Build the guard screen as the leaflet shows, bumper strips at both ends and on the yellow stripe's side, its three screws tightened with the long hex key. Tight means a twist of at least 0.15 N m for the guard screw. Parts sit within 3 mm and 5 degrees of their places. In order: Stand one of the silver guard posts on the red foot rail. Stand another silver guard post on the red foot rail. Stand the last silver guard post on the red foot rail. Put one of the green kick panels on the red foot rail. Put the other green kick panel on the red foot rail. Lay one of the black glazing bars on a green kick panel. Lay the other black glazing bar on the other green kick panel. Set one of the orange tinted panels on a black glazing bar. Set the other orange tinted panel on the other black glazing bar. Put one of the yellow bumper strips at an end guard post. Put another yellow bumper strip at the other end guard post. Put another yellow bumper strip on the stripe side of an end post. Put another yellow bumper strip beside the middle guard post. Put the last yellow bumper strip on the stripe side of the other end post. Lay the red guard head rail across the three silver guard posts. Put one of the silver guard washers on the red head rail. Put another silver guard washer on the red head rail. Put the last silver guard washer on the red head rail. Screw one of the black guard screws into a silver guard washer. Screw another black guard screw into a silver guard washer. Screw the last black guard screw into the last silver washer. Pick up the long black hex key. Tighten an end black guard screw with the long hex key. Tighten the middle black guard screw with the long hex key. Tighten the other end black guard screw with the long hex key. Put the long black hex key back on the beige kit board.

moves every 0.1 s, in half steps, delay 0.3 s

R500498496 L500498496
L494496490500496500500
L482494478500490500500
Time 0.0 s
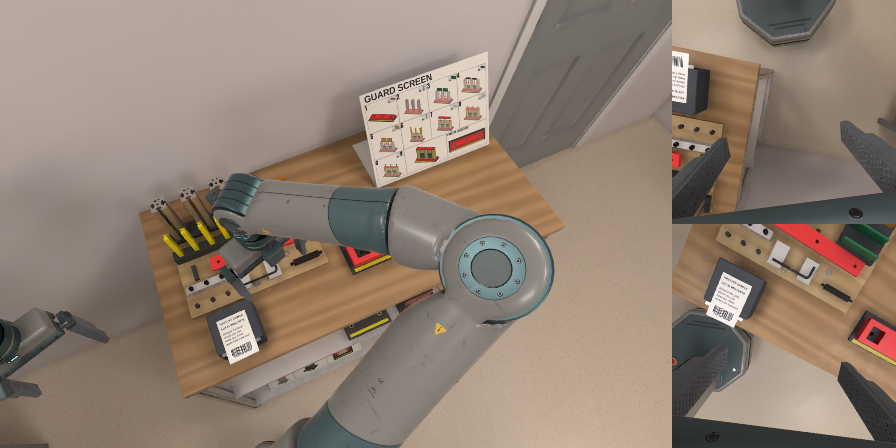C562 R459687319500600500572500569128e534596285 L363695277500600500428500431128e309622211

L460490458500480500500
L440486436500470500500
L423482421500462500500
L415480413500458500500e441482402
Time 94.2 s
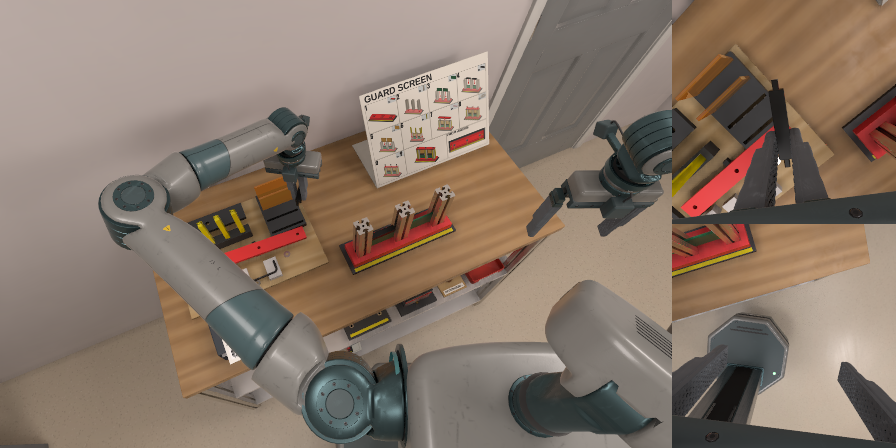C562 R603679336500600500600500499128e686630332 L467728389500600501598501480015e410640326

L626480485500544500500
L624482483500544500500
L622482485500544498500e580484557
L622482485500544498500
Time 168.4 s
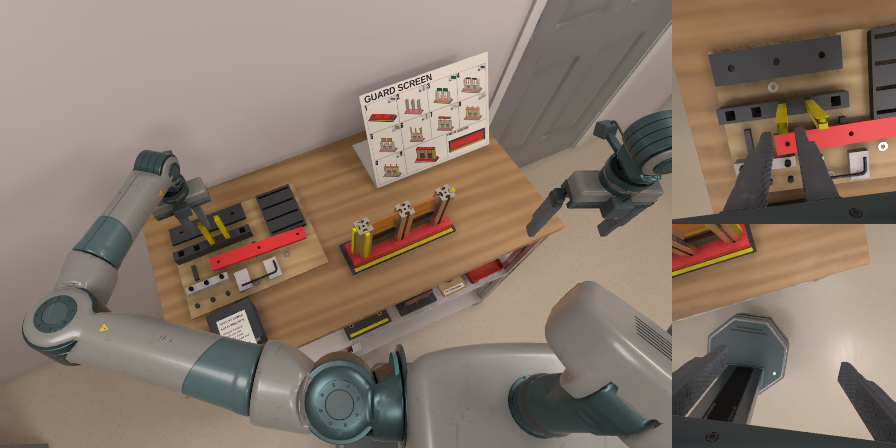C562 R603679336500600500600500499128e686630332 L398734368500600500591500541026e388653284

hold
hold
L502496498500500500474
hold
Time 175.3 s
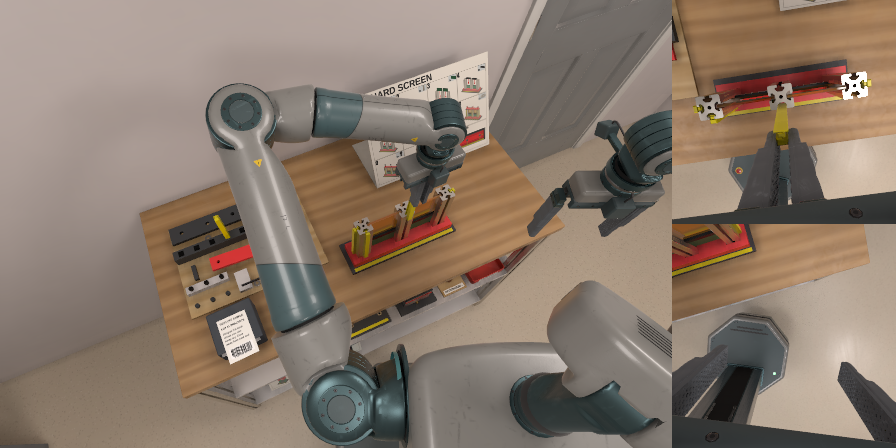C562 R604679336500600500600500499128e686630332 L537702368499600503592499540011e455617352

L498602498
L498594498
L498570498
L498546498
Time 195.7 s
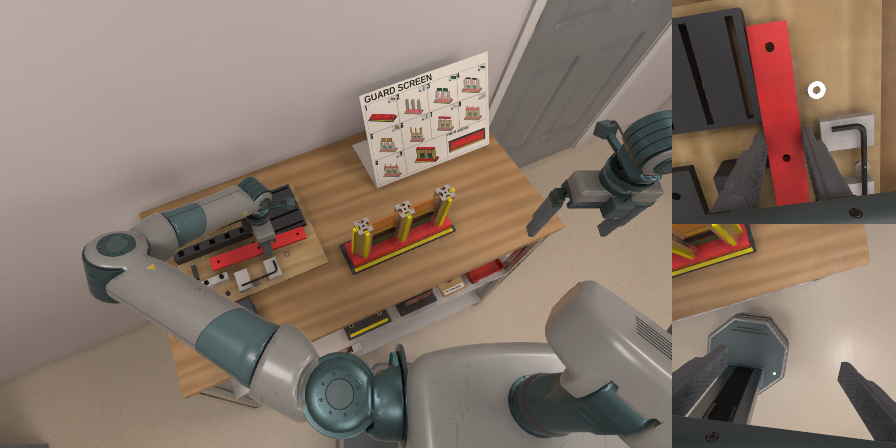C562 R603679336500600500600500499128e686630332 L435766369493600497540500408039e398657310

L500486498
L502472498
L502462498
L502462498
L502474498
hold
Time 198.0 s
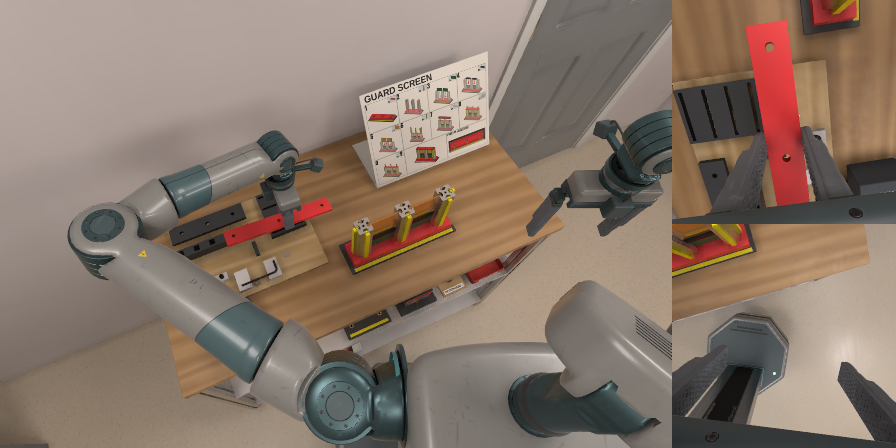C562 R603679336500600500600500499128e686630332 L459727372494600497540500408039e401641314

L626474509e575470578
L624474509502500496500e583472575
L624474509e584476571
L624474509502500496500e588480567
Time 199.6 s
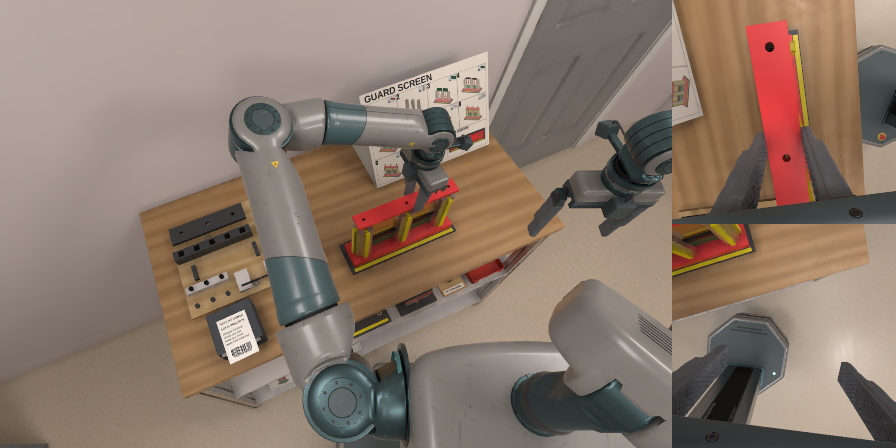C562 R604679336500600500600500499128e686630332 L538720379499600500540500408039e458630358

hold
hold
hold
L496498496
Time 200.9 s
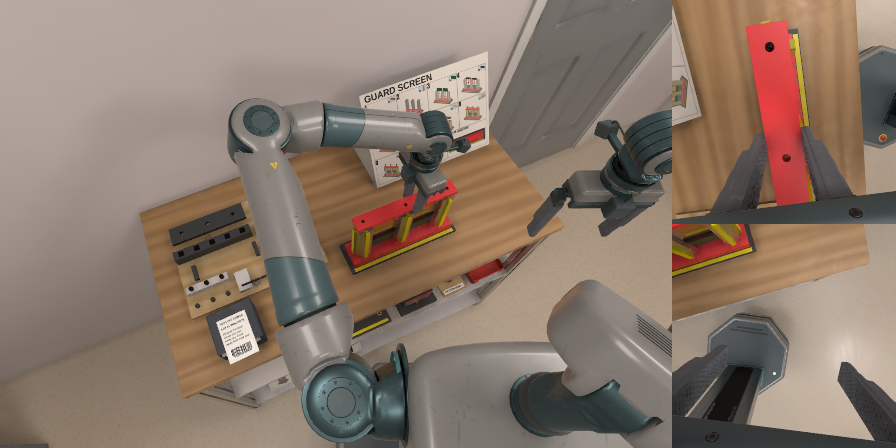C562 R604679336500600500600500499128e686630332 L537722378500600500540500408039e458631358

L500508498
hold
hold
hold
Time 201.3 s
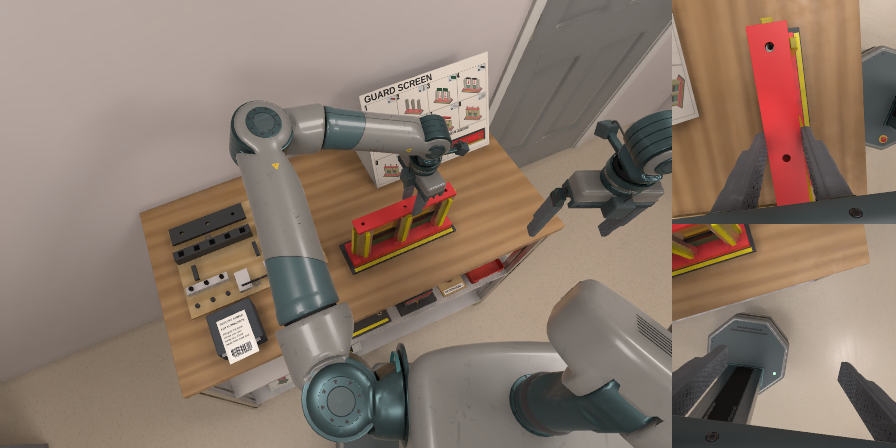C562 R604679336500600500600500499128e686630332 L537725378500600500541500409039e458633358

L498500498500500502511
hold
hold
hold
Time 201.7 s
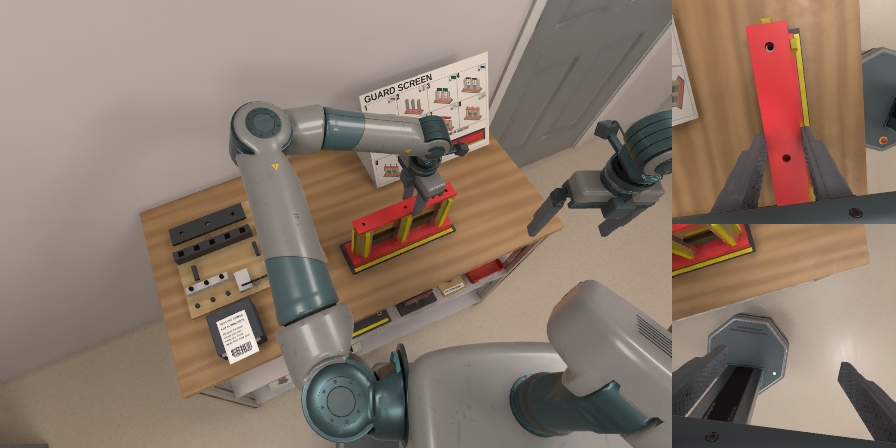C562 R604679336500600500600500499128e686630332 L538725378500600500541500409042e458633359

L498496496
L496482496
L490464496500498498500
L464446498500490498500
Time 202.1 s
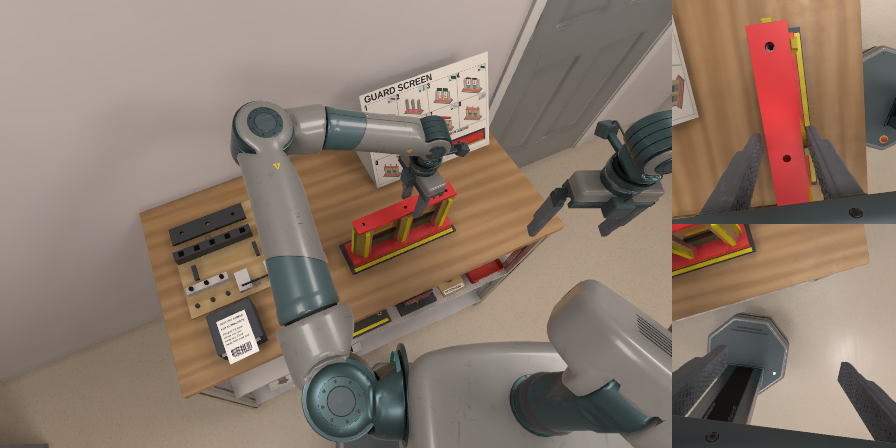C562 R604679336500600500600500499128e686630332 L538725379499600500541500409050e459633359

L434440496500480500479
L402460497500472500500e418478457
L380488495500464500500e402494449
L368508497500462500500e398508445
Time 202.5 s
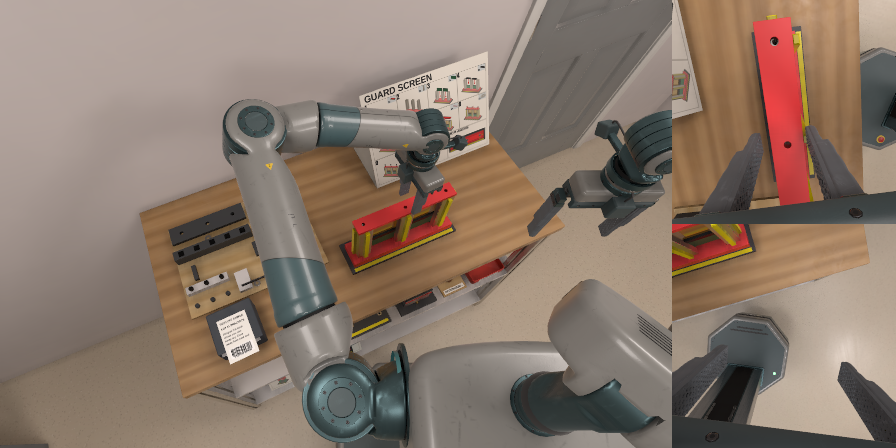C562 R604679336500600500600500499128e686630332 L534719379500600500544500410049e456631357

L368514497500460500500e400516441
L370516495500460502500e408520441
L370518495500460502500e412522437
L370516495500460502500e416520433
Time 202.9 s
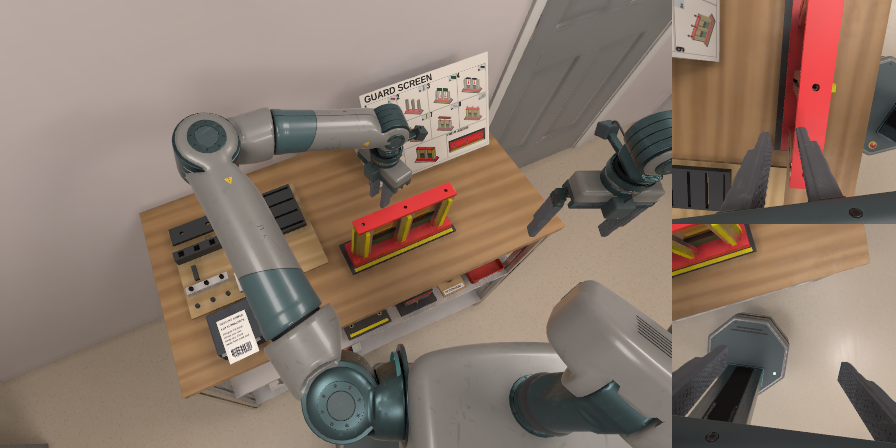C562 R604679336500600500600500499128e686630332 L513716378500600501563500422029e439628348

L370516495500460500500
L370516495500460500500
L368516497500460502500
L370516497500460502500e440522428
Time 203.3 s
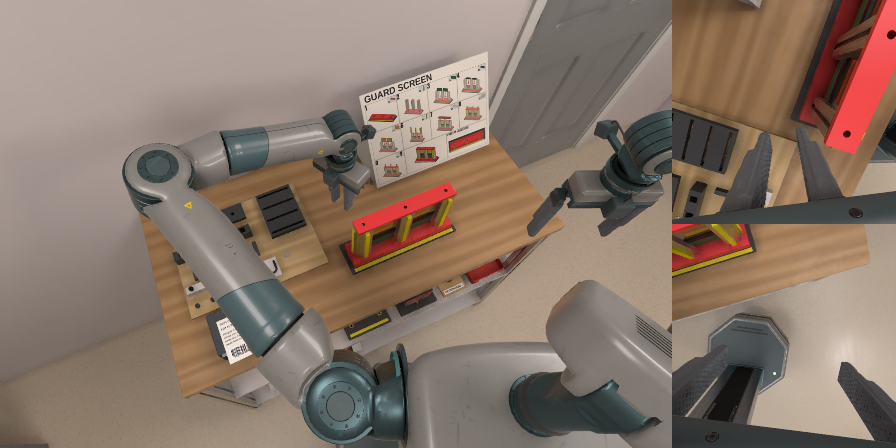C562 R604679336500600500600500499128e686630332 L489720378500600500580500440029e421632336

L372516497500460502500
L372516497500462502500
L370516495500462502500
L370516495500460502500
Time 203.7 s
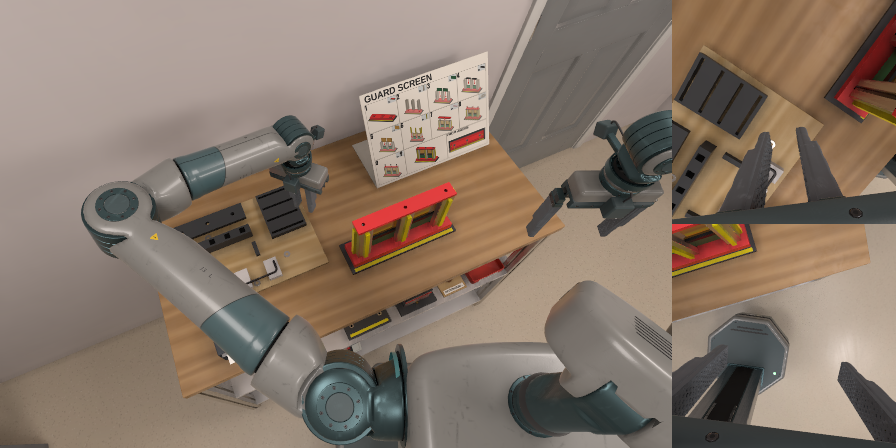C562 R603679336500600500600500499128e686630332 L466723378500600500593500462029e407637321

L370516495500460500500e468520442
L372516497500460500500
L372516497500460502500
L372516497500460502500
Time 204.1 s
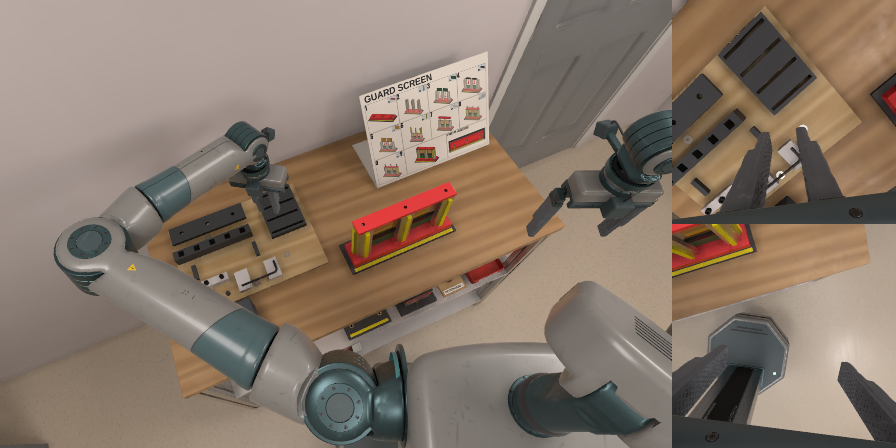C562 R603679336500600500600500499128e686630332 L442726378500600500599500486029e398642308

L372516497500460502500
L372518495500460502500
L376524495500462502500
L388544497500466502500e498514496
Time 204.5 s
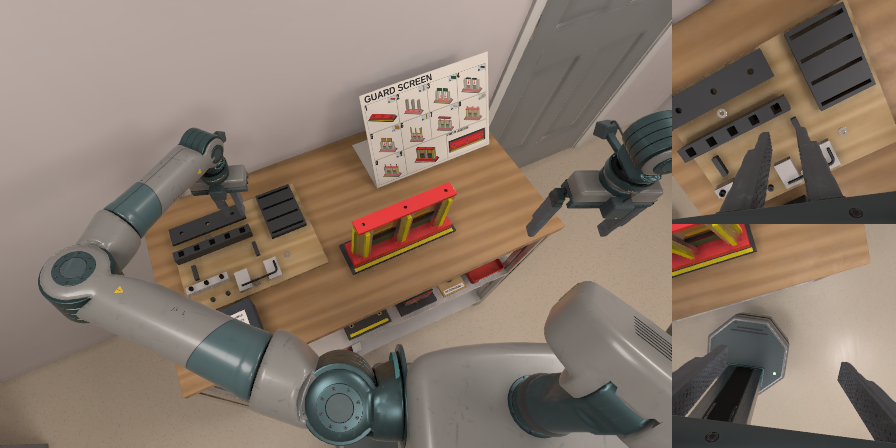C562 R603679336500600500600500499128e686630332 L418730378501600500599499512029e393646299

L406568497502472502500e502512510
L438594498502482504500e506520522
L468606498502490504500e506536526
L492592498e506538524
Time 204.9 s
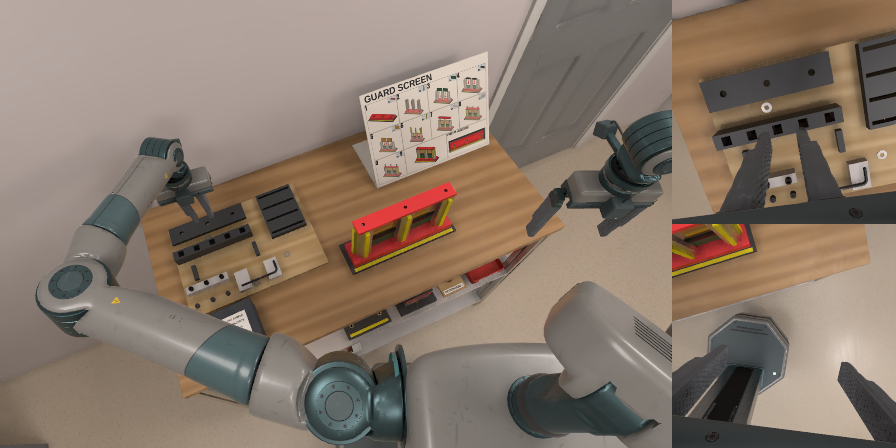C562 R603679336500600500600500499128e686630332 L396736377501600499594499534029e391649294

L502564500
L504532498
L504512498
hold
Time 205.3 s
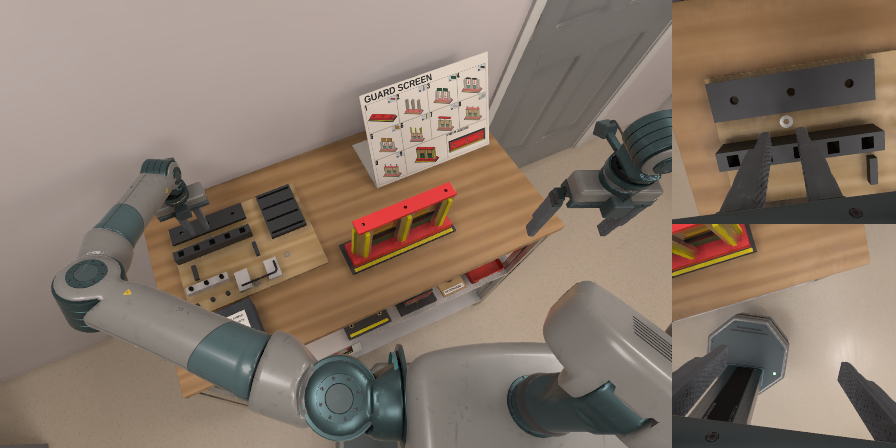C562 R603679336500600500600500499128e686630332 L390754377500600499592500540029e392654297

L502498498500500500500
hold
hold
hold
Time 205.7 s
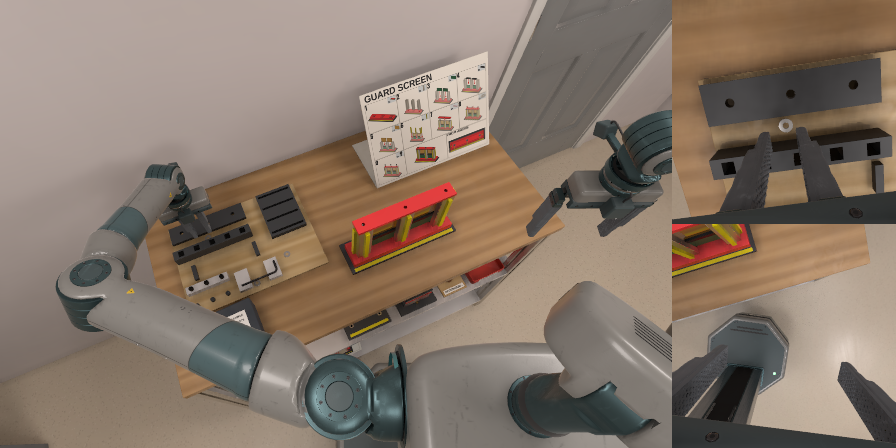C562 R603679336500600500600500499128e686630332 L390757377500600500592500540029e392656298

hold
L504496498
L506494498
hold
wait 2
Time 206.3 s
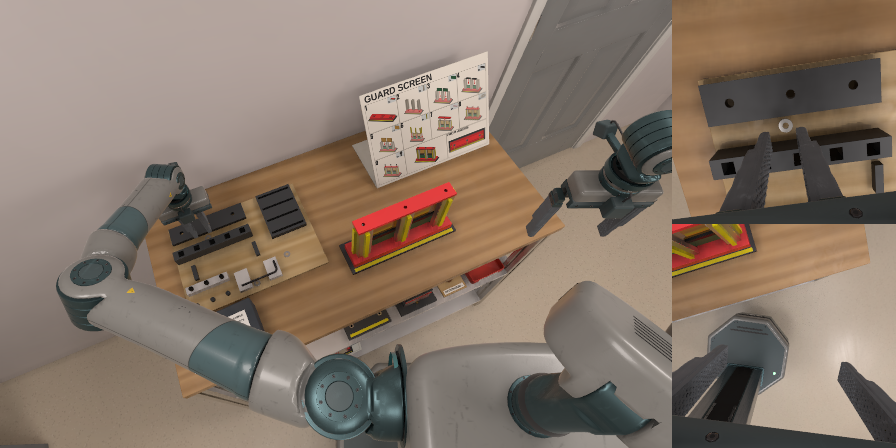C562 R603679336500600500600500499128e686630332 L390757377500600500592500540029e392656298

L502514500
L502532500
L502552500
L502556500
L502546500
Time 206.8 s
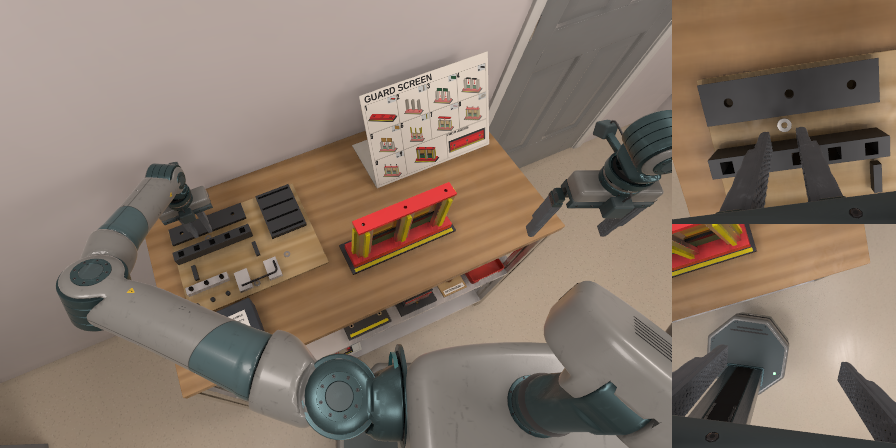C562 R603679336500600500600500499128e686630332 L390757377500600500592500540029e392656299

L502528498502500500500
hold
hold
hold
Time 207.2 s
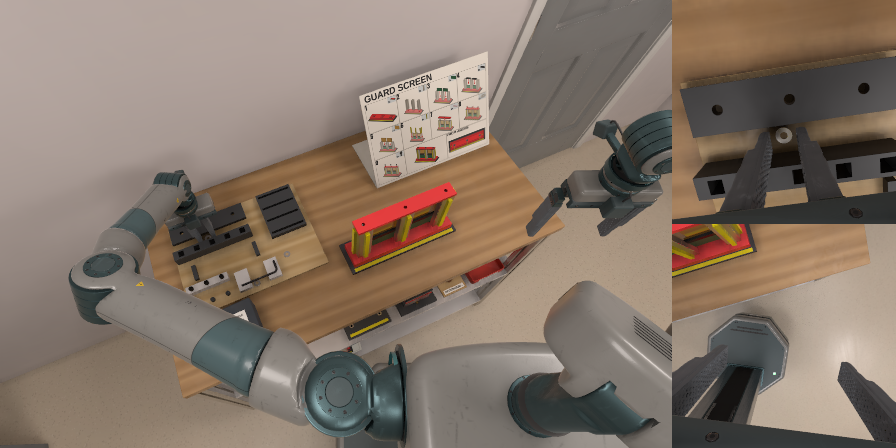C562 R603679336500600500600500499128e686630332 L391767378500600499592501540029e394660302

hold
L502498500500500500485
hold
hold
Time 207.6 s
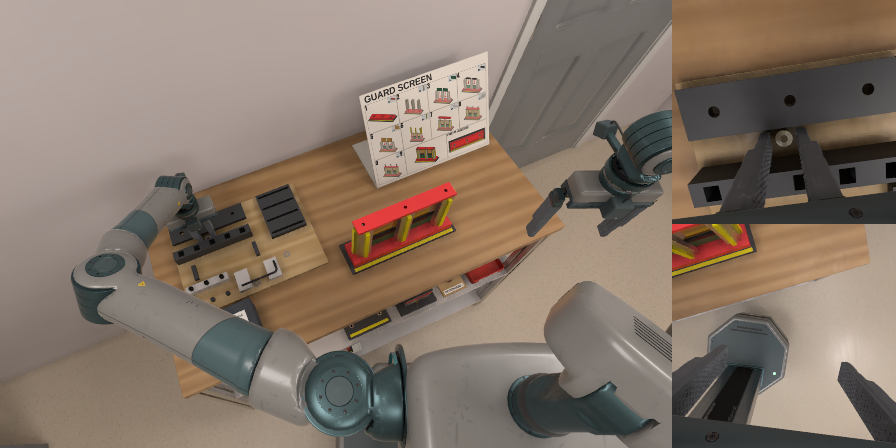C562 R603679336500600500600500499128e686630332 L391768378500600500592500540029e394660302

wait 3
L502490498
L502478498
L502466498
L502462496
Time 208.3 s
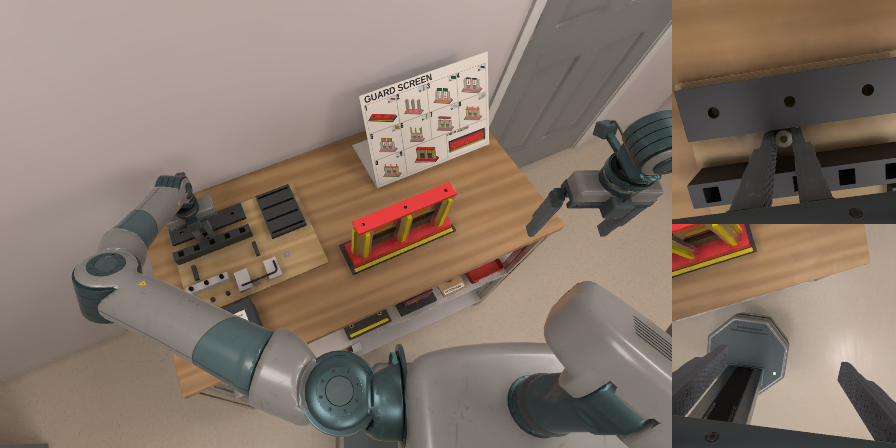C562 R603679336500600500600500499128e686630332 L391769378500600500592500540019e394660302

L502468496
hold
hold
hold
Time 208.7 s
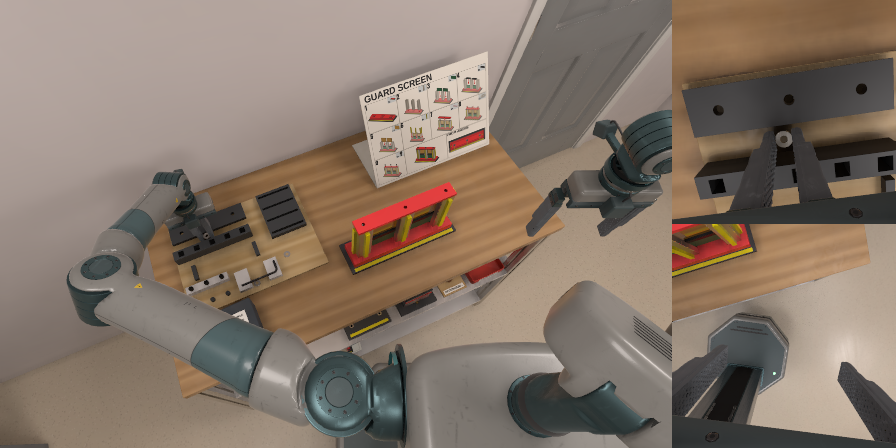C562 R603679336500600500600500499128e686630332 L391764378500600500592500540019e393659301

hold
L502496498
L504488498
L506474498
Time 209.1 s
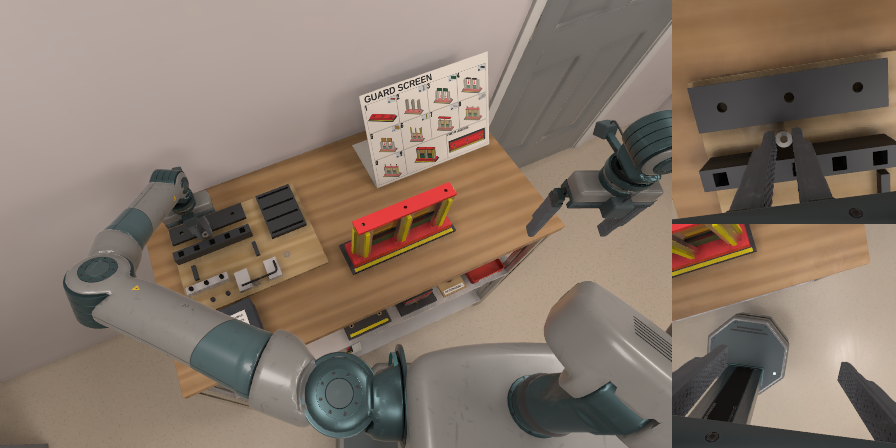C562 R603679336500600500600500499128e686630332 L391762378500600500592500540019e393658300

L522456496
L552442490
L584438487e496476486
L604444483e498478492
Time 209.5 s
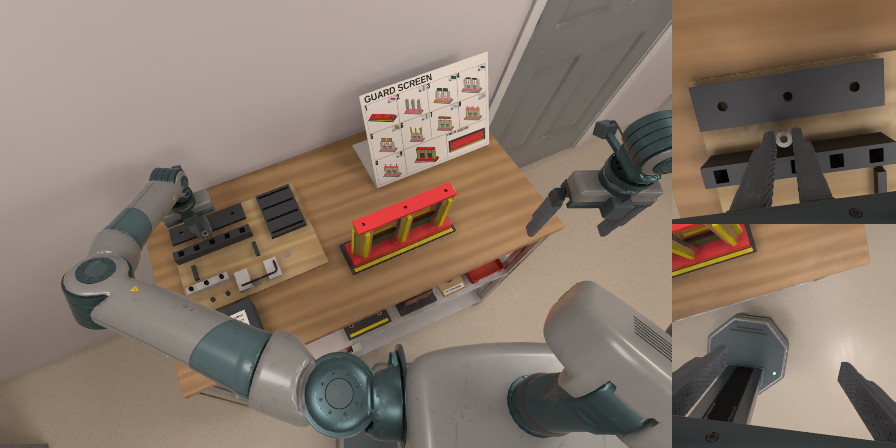C562 R603679336500600500600500499128e686630332 L391760378500600500592500540019e393658299

L616452481e502482504
L620456481e504486510
L620456481e508484520
L620456483e510478524
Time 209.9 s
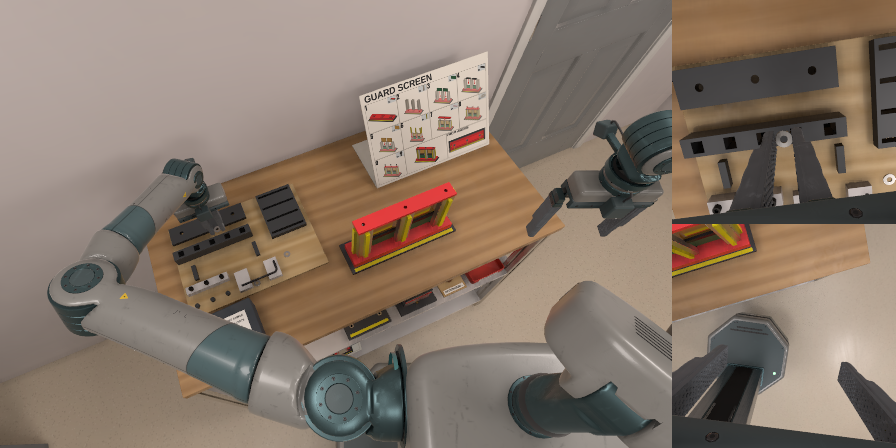C562 R603679336500600500600500499128e686630332 L406750376499600501592500540019e391654296

L620456481
L620456481
L620454481
L620456483
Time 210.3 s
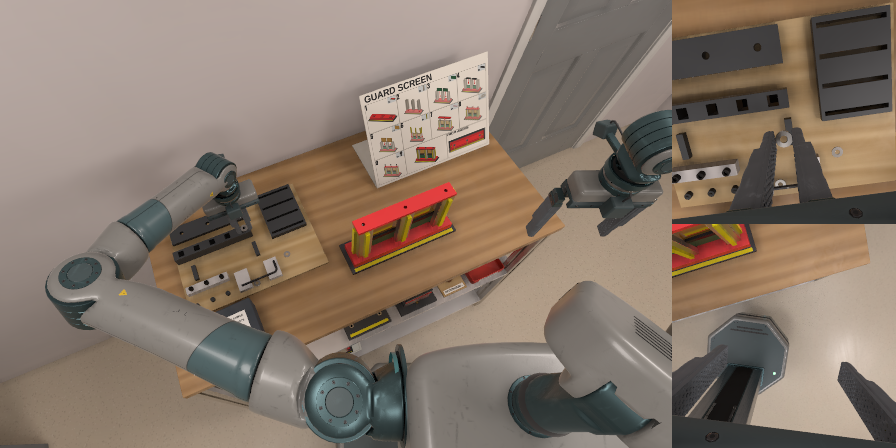C562 R603679336500600500600500499128e686630332 L427742373499600501592500540019e392651298

L620456483
L620456481e534468562
L620456481e540466568
L620456481e546460570
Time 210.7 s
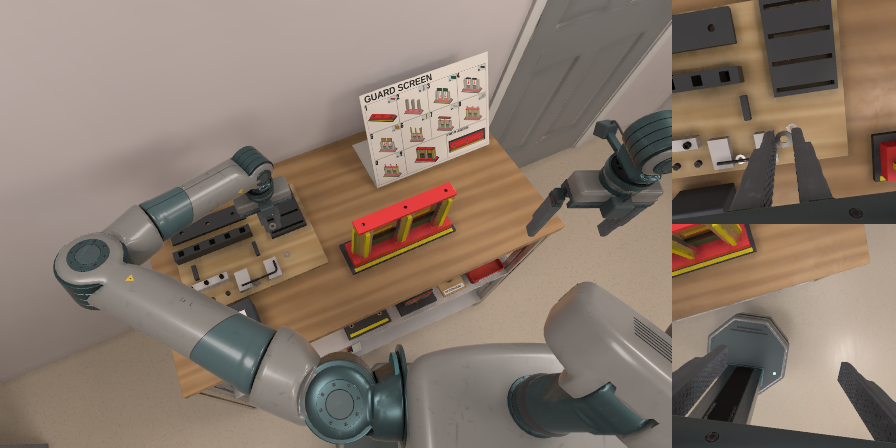C562 R603679336500600500600500499128e686630332 L448734370499600500592501540019e395648304

L620458481
L620456481
L620454481
L618456481e570458574
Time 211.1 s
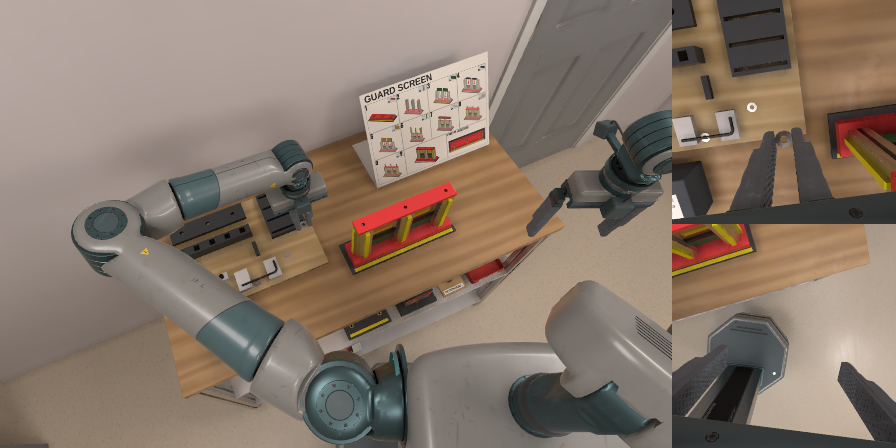C562 R603679336500600500600500499128e686630332 L470727367499600500592500540019e402642316

L616460481
L616464483
L594482485
L560506490
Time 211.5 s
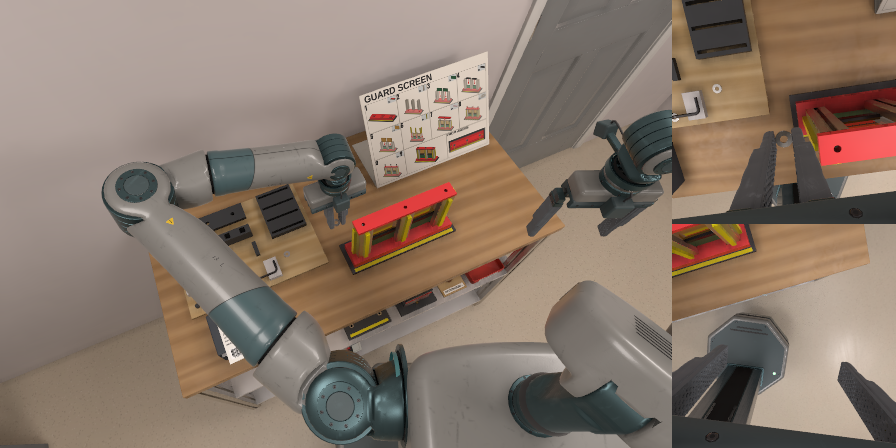C562 R604679336500600500600500499128e686630332 L491719364499600500592500540019e414635329

L526520494
L508516496
hold
hold
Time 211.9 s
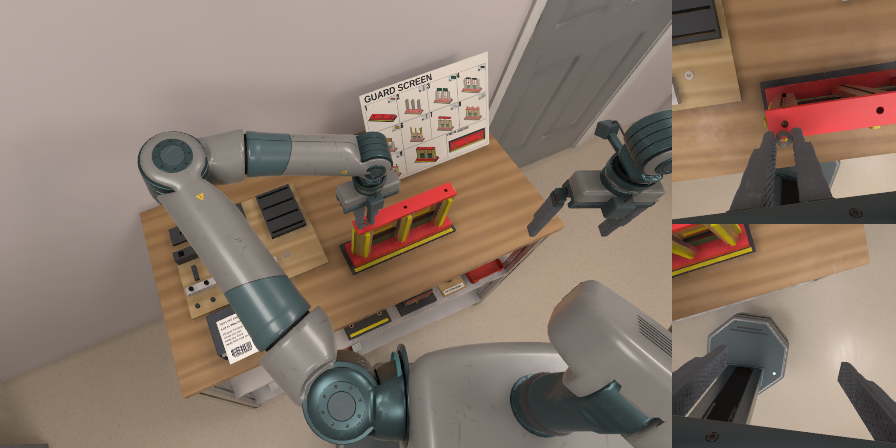C562 R604679336500600500600500499128e686630332 L507717362499600500592501540019e427630340

hold
hold
hold
L498498498
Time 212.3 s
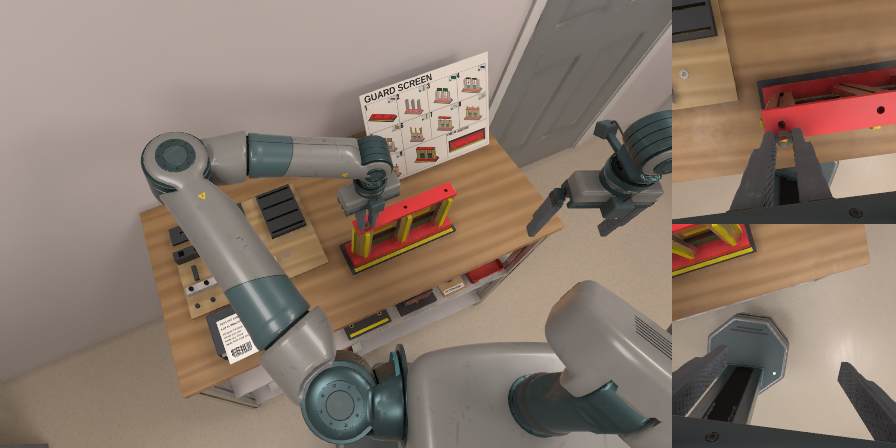C562 R603679336500600500600500499128e686630332 L507719361500600500592500540019e427631341

L496500498
hold
hold
hold
L496504502
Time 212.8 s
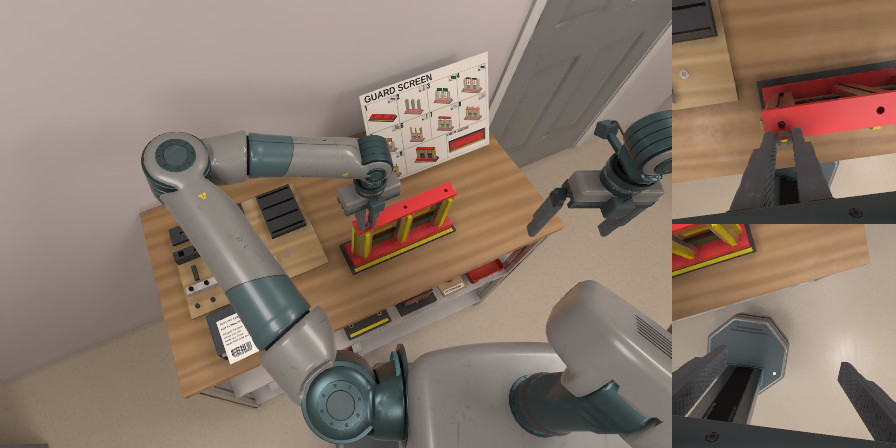C562 R604679336500600500600500499128e686630332 L507719362500600500592500540019e427631341

L494510508
L492514512
L494514510
L496512506
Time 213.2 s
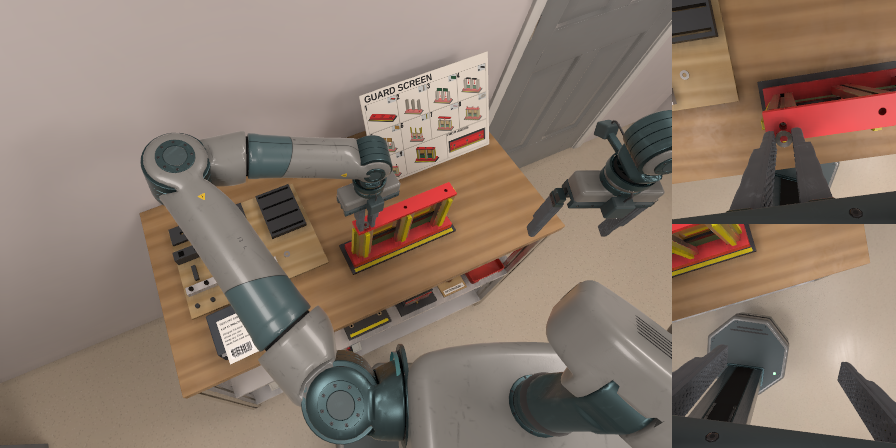C562 R604679336500600500600500499128e686630332 L507719362500600500592500540019e427632341

L498510502
hold
hold
hold
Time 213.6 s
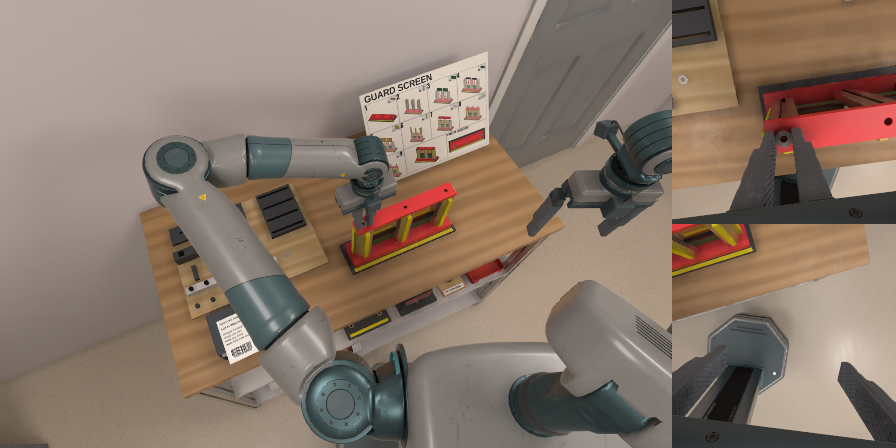C562 R604679336500600500600500499128e686630332 L506722364500600500592500540019e427633341

L500498498500500500510
L500498498500500500509
hold
hold
L500496496
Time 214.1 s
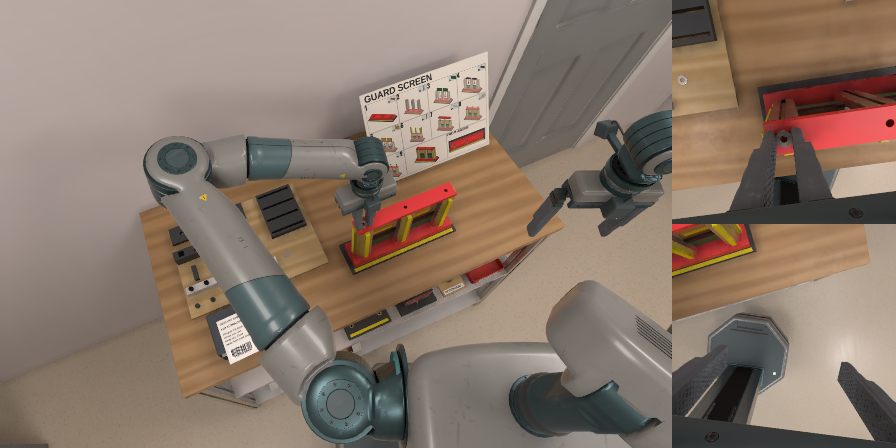C562 R604679336500600500600500499128e686630332 L506723364500600500592500540019e427634341

L498484496e498488496
L492472498e492484490
L464468498e468486470
L430476496e442498448
L402496497e428514434
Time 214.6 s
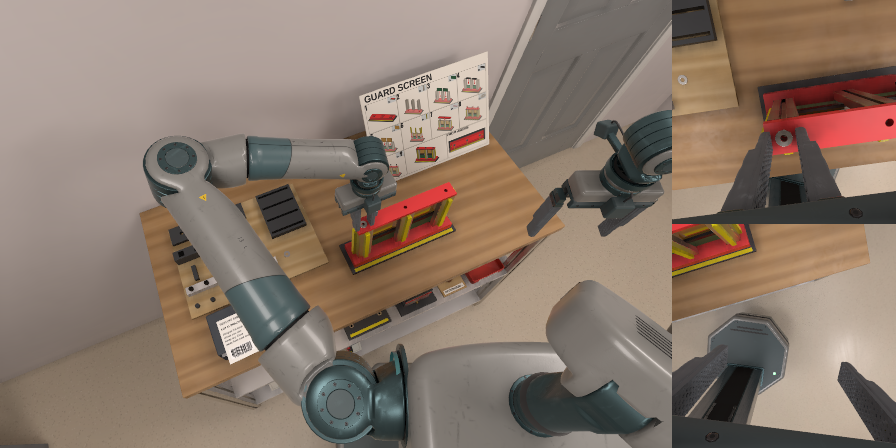C562 R604679336500600500600500499128e686630332 L506722364500600500592500540028e427633341

L388518495e422530427
L384530497e421536423
L384534497e425542420
L384534497e433540420
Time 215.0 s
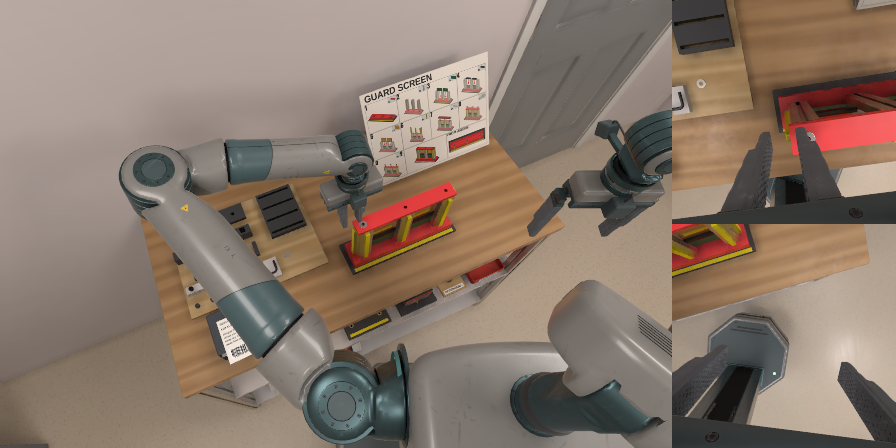C562 R604679336500600500600500499128e686630332 L495718364500600500592500540028e418632333

L384536497e441534420
L388544497
L398554497
L418574497
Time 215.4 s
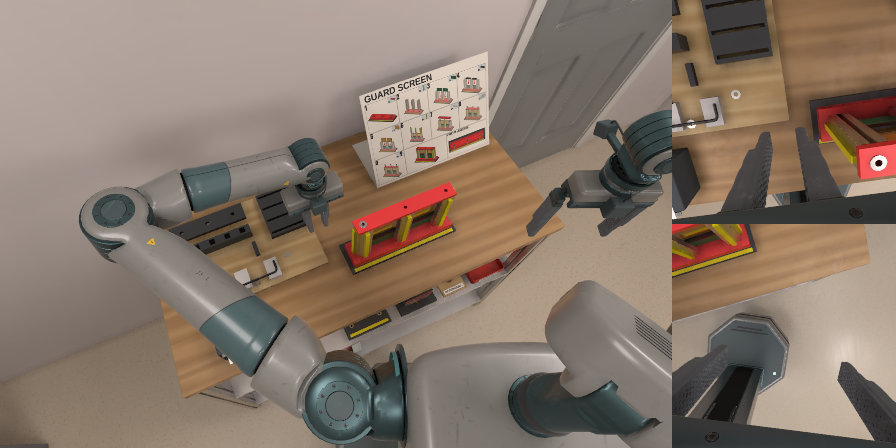C562 R603679336500600500600500499128e686630332 L474724364501600500592500540028e404640318

L440594498
L466606498e496536500
L486604498e506532518
L498582498502500500500e508524520
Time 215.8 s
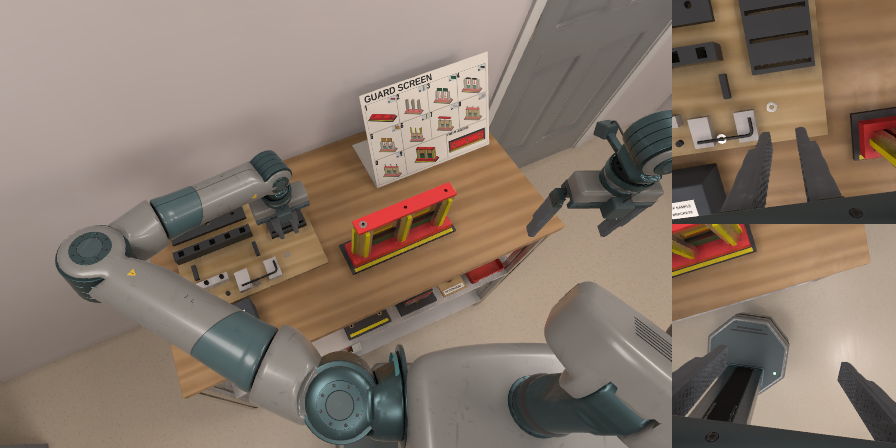C562 R603679336500600500600500499128e686630332 L455734364500600500592500540028e396647306

L502558498
L502528498
L502510498
hold
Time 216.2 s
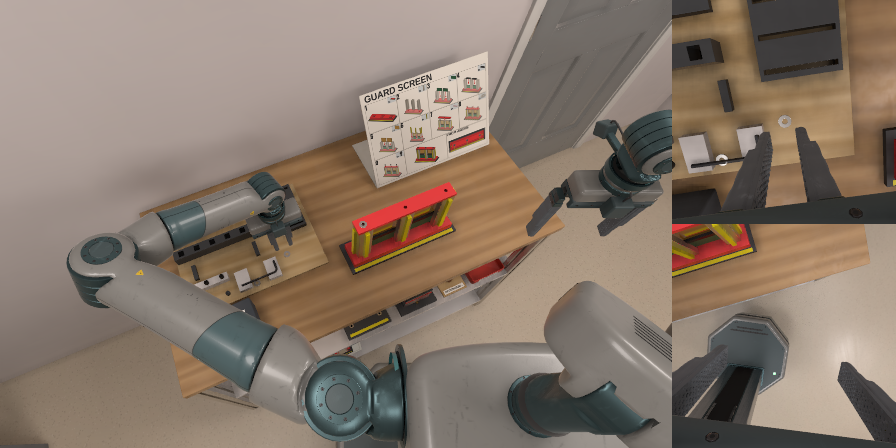C562 R603679336500600500600500499128e686630332 L451753364500600499592500540028e396653307

L502498498
hold
hold
hold
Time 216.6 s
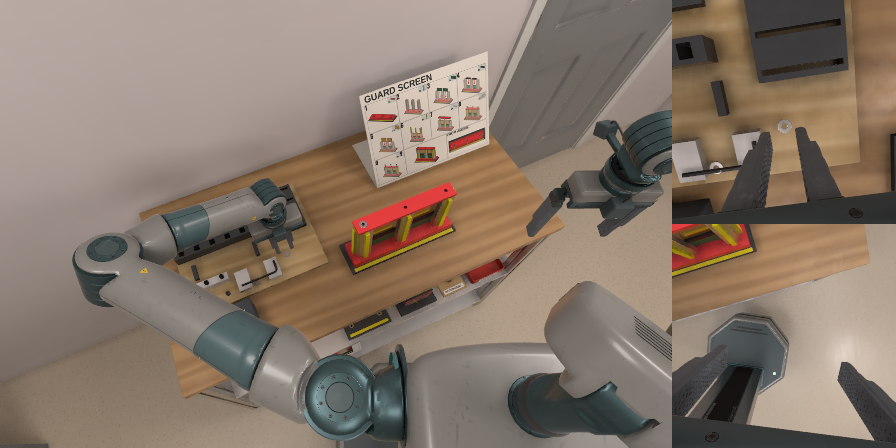C562 R603679336500600500600500499128e686630332 L451757364500600500592500540028e396654308

hold
L502496498
hold
hold
L502498498
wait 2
L502514498
L502532498
L502552498
L500560498
L500548498
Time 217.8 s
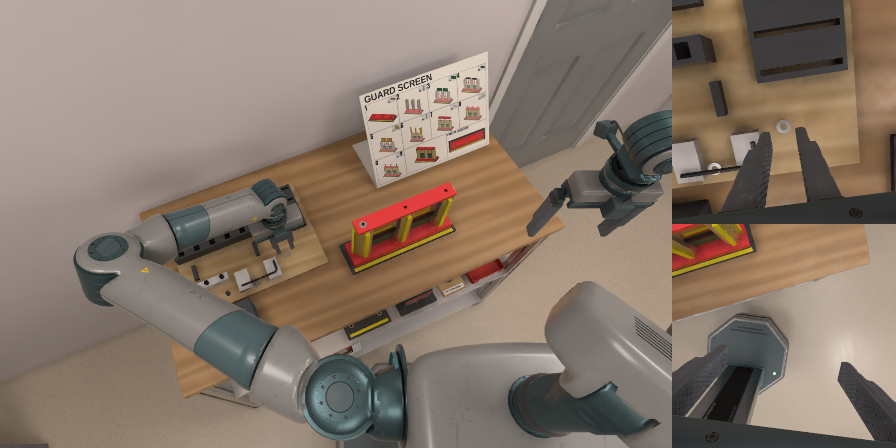C562 R603679336500600500600500499128e686630332 L451758364500600500592500540028e397654308

L500528498
L502510498
hold
hold
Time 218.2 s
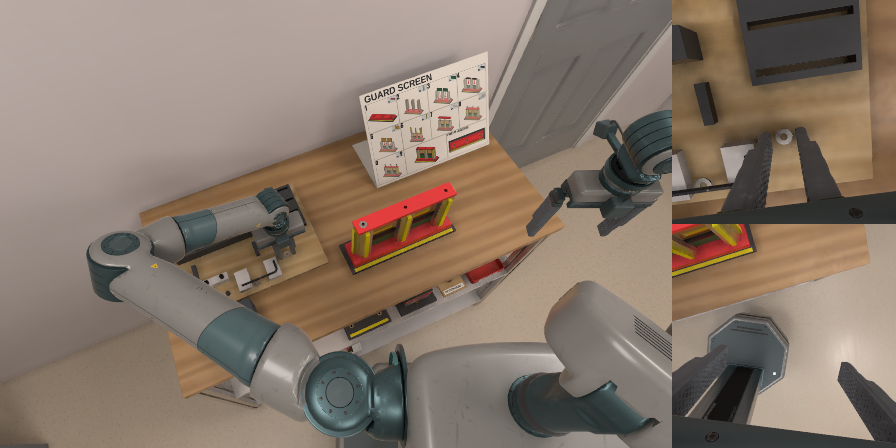C562 R603679336500600500600500499128e686630332 L451768364500600500592500540028e398658311

hold
L500498498500498500486
hold
hold
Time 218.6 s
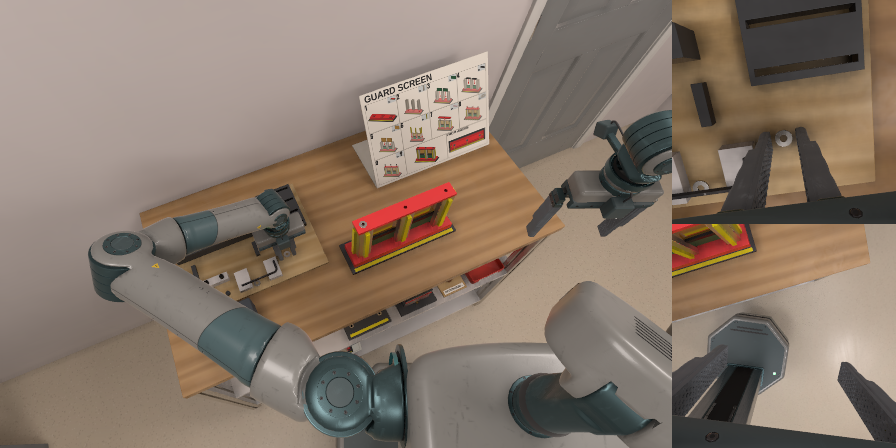C562 R603679336500600500600500499128e686630332 L451768364500600500592500540028e398659311

L502498498
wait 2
L502492498
L502480498
L500468498
L500462498e496482498
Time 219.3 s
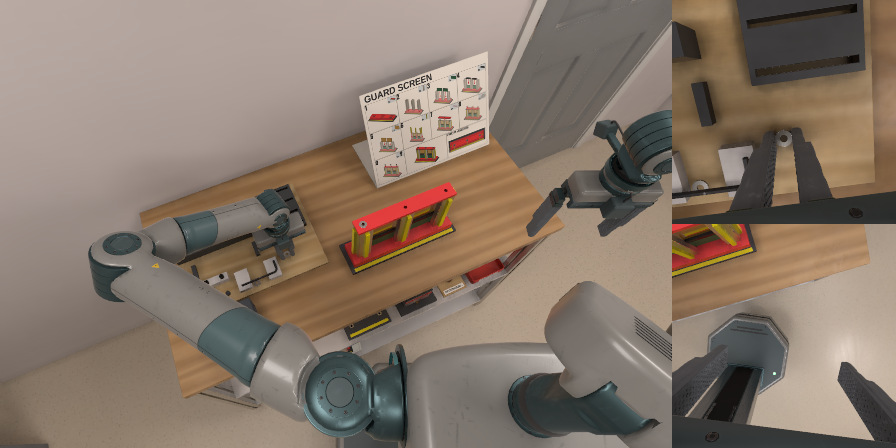C562 R603679336500600500600500499128e686630332 L451769364500600500591500541019e398659311

L500468498
hold
L502492498
hold
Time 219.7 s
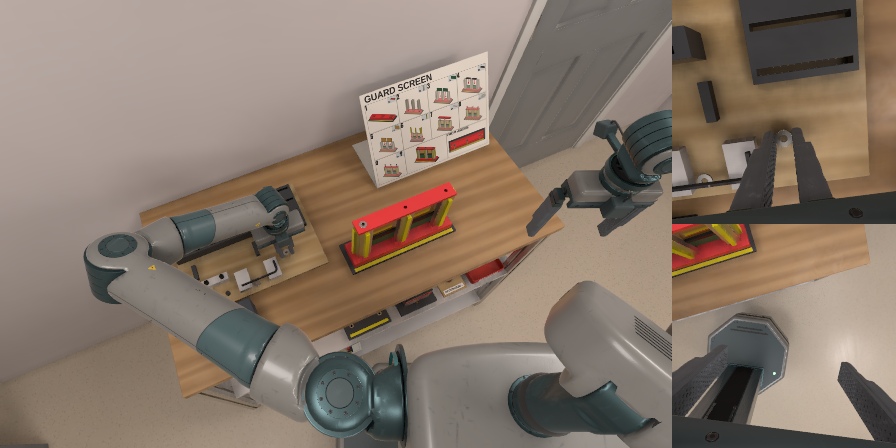C562 R603679336500600500600500499128e686630332 L451764364501600500591499541019e397657310

hold
hold
L500482498
L500464498
L500432498
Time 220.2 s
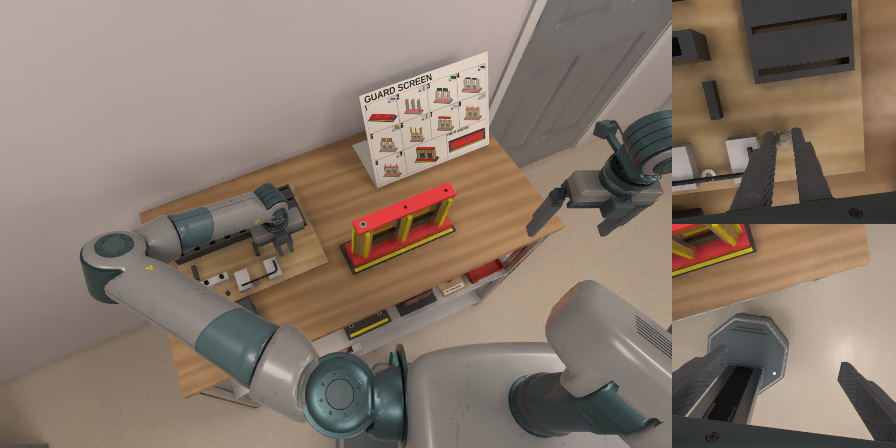C562 R603679336500600500600500499128e686630332 L451762364500600500591500541019e397656310

L502404498
L504384500e494458482
L508378498
L528382502
